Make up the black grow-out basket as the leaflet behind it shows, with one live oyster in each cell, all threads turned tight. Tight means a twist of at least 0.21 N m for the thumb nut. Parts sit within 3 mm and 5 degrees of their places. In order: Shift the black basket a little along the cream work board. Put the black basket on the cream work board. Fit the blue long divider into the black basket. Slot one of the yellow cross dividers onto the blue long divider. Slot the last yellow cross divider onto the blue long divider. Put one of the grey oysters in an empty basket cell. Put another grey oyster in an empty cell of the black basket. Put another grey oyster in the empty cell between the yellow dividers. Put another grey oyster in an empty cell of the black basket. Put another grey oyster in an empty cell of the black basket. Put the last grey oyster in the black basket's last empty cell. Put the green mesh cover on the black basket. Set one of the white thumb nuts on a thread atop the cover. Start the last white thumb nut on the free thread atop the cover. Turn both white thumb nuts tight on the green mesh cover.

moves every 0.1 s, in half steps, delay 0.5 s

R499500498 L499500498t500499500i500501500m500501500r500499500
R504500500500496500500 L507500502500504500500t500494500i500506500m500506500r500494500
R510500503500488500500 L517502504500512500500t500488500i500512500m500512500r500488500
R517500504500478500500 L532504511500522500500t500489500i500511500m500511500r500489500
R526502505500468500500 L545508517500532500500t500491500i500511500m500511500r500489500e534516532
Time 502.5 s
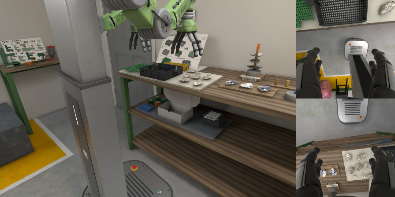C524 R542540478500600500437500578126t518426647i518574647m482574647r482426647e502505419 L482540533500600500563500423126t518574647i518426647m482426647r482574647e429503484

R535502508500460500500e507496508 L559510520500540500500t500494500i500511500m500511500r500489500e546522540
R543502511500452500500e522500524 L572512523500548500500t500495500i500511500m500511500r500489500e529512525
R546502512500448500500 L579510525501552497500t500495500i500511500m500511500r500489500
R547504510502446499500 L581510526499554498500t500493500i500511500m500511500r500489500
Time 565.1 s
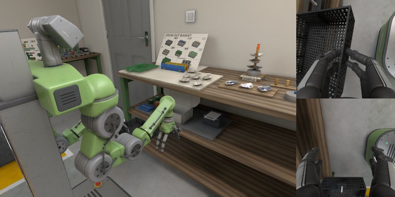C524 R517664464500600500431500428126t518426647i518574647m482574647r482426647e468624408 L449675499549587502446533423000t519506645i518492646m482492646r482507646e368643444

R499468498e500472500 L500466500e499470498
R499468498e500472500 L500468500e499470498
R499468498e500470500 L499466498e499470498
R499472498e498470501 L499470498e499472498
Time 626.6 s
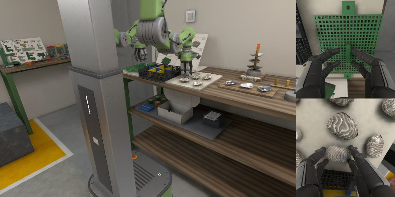C524 R555588540497600494452493412056t518443649i518515657m482509656r482443649e520528476 L479574623500600500430500572030t518523646i518477646m482477646r482523647e449527553

Rr500503500
Rm501498500r500503500
hold
hold
R500484497
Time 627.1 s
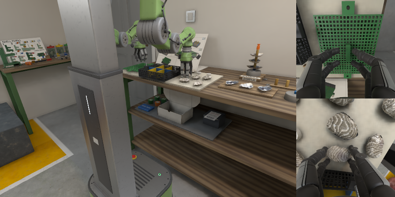C524 R555588540497600494452493412053t519447650i518516657m482511656r482448649e520528476 L479574623500600500430500572030t518523646i518477646m482477646r482523647e449527553

R500466497502500499500
R499444498505500497500
R496428498507500495500
R487416506507502495500
R476414517506504498500
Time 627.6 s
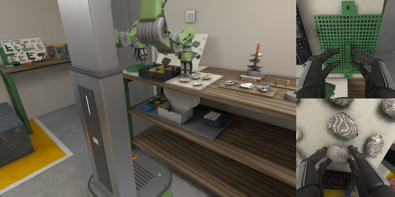C524 R555588540497600494452493412053t519447649i518516657m482511656r482451649e520528476 L479574623500600500430500572030t518523646i518477646m482477646r482523647e449527553

R451442542504506499500
R429478563500510500500
R419496572500512500500
R416498575500512500500
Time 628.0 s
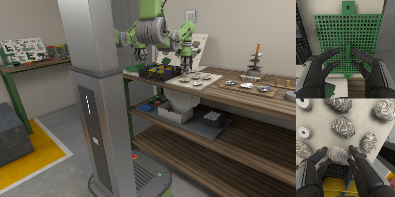C524 R555577540499600497452497412053t519447649i518516657m482511656r482451649e519525475 L479574623500600500430500572030t518523646i518477646m482477646r482523647e449527553

R416498572500512500500
R416498572501512502500
R418498571503512500500
R418498571503512500500
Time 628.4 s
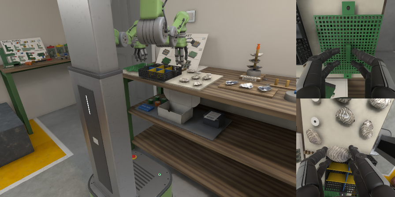C524 R546565549500600500448500415053t519447649i518516657m482511656r482451649e517520479 L479574622500600500430500572030t518523646i518477646m482477646r482523647e449527553

R421498568503512500500
R426500565501510502500
R441512552503508500500
R460524533503506500500
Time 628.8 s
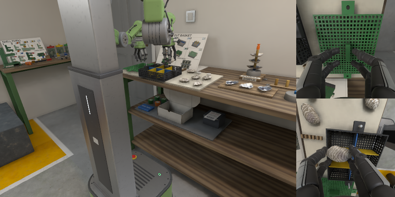C524 R528565565501600499441500420053t519447649i518516657m482511656r482451649e513519491 L479574623500600500430500572030t518523646i518477646m482477646r482523647e449527553

R480528514
R497524502
R502514496
R502504496
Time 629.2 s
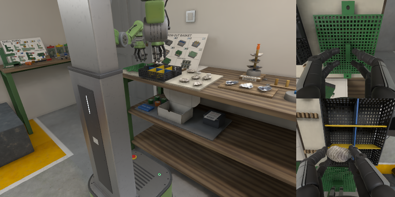C524 R511565580501600499434499425053t519447649i518516657m482511656r482451649e507515505 L479574623500600500430500572030t518523646i518477646m482477646r482523647e449527553

hold
hold
R501512494501504502500
R501526492
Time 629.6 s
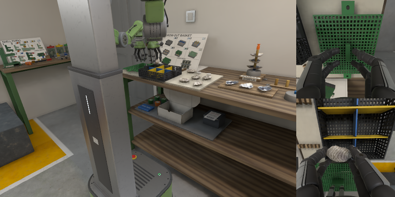C524 R505571585501600499432500426053t519447649i518516657m482511656r482451649e504516509 L479574623500600500430500572030t518523646i518477646m482477646r482523647e449527553

R501538492500502500500
R499542496
R499542498
R499538498
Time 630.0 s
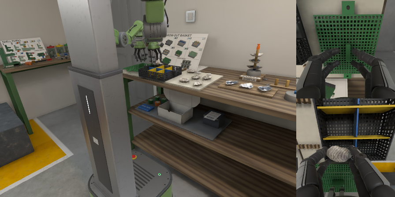C524 R505572585500600500432500426053t519447649i518516657m482511656r482451649e504516508 L479574623500600500430500572030t518523646i518477646m482477646r482523647e449527553

R500530497
R499520496r500503500
hold
R500500497r500503500
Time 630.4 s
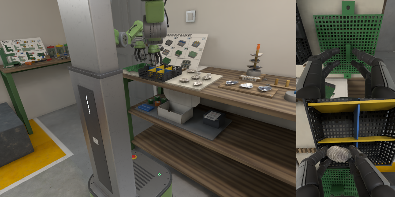C524 R506579585500600500431500428053t519447649i518516657m482511656r482451649e505520507 L479574623500600500430500572030t518523646i518477646m482477646r482523647e449527553

Rr500503500
Rr500503500
Rt500496499i500501500m500499500r500499499
Ri500499500m500499500r500499499
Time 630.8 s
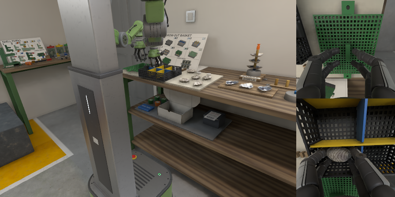C524 R506586585500600499431500428053t519447649i518516657m482511656r482451649e505522507 L479574623500600500430500572030t518523646i518477646m482477646r482523647e449527553

Rt500496499m500499500
Rt500496499i500499500r500499499
Rt500496499
Rt500496499
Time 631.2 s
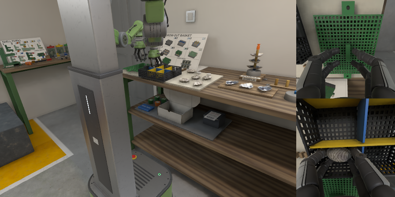C524 R506587585500600500431500428053t519447649i518516657m482511656r482456649e505522507 L479574623500600500430500572030t518523646i518477646m482477646r482523647e449527553

Rt500496499i500501500m500501500r500499499
Rt500496499r500498499
Rt500496499m500501500
Rr500497500
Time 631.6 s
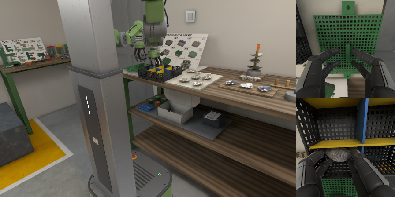C524 R506587585500600500431500428058t519442648i518515657m482511656r482454648e505522507 L479574623500600500430500572030t518523646i518477646m482477646r482523647e449527553

Rr500497500
hold
hold
Rr500499499
hold
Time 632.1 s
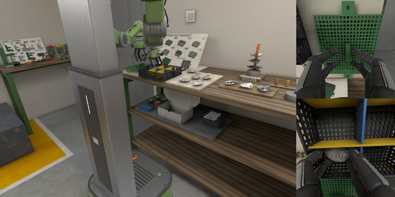C524 R505587585500600500431500428059t519438647i518513657m482508656r482453647e505522507 L479574623500600500430500572030t518523646i518477646m482477646r482523647e449527553

R499490496r500499500
R499472496r500499500
R500448497t500499500
R500428497
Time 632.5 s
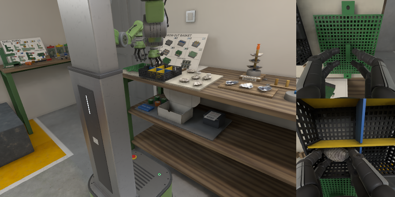C524 R506587585500600500431500428060t519437647i518513657m482507656r482450647e505522507 L479574623500600500430500572030t518523646i518477646m482477646r482523647e449527553

R517422490
R548428481500498500500t500499500
R580450468500494500500
R603478459499492498500
R614494456497492500500
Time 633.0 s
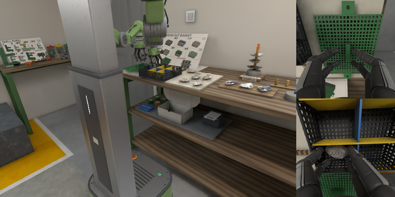C524 R505581585500600500431500428060t519436647i518513657m482507656r482449647e505521507 L479574623500600500430500572030t518523646i518477646m482477646r482523647e449527553

R614498456498492501500
R614498456500492500500
R614500456499492498500
R612500454499492498500
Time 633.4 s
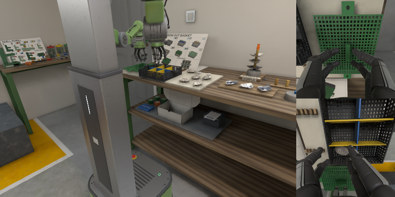C524 R515567581500600501432501427062t519435647i518513657m482507656r482449647e509517505 L479574623500600500430500572030t518523646i518477646m482477646r482523647e449527553

R611498456499492498500
R595508462e541488488
R572524471502496499500
R542536483
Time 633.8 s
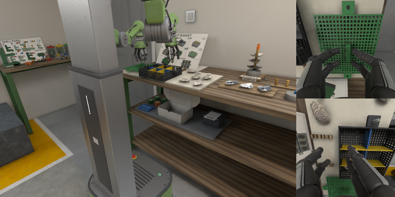C524 R539566573499600500437500423062t519435647i518513657m482507656r482449647e519518499 L479574623500600500430500572030t518523646i518477646m482477646r482523647e449527553

R517534490
R502522496
R498510497499500498500
hold
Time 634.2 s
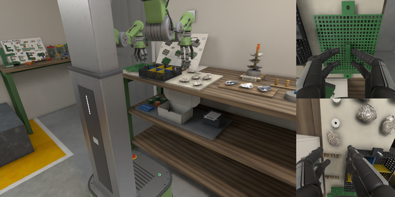C524 R562567564500600500441500419062t519435647i518513657m482507656r482449647e528516496 L479574623500600500430500572030t518523646i518477646m482477646r482523647e449527553

hold
hold
Rt500495499r500492500
Rt500496499
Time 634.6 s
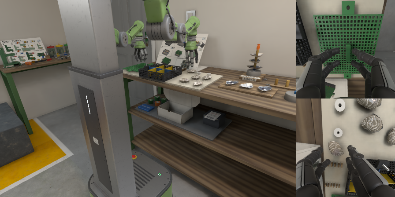C524 R568574562500600500442500419062t519435647i518513657m482507656r482449647e530518494 L479574623500600500430500572030t518523646i518477646m482477646r482523647e449526553

Rt500497500r500492500
Rr500494500
Rr500494500
Rr500494500
Rr500495500
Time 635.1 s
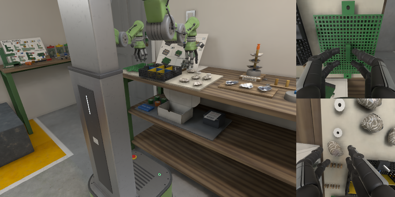C524 R567574562500600500442500419063t519434647i518513657m482507656r482448647e530518494 L479574623500600500430500572030t518523646i518477646m482477646r482523647e449526553

hold
hold
R500486500500506500500
R498476504500512500500
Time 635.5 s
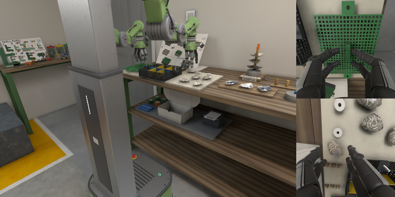C524 R567574562500600500442500419066t519431647i518513657m482508656r482438647e530518494 L479574623500600500430500572030t518523646i518477646m482477646r482523647e449526553

R496480508502528499500
R495492513500544500500
R494498519500558500500
R492498523500566500500
